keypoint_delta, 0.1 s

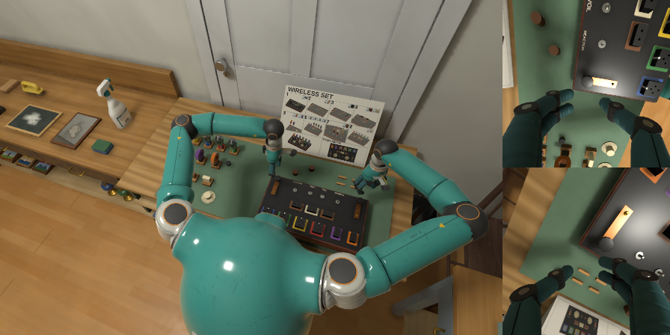R 367 986 557, -1 100 0, -96 -1 -26, 36, tips 0 -27 145, 12 25 146, -12 25 146. L 15 952 644, 0 100 0, -24 0 -97, 36, tips 0 27 145, 12 -26 147, -12 -26 146. Base. Camera 1118, -7 82 56, 100 8 0

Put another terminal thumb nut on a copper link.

R530513545497500521505500483t500501500i500500500m500500500 L464465515500500502498500494t500499500i500499500m500500500 B500500500
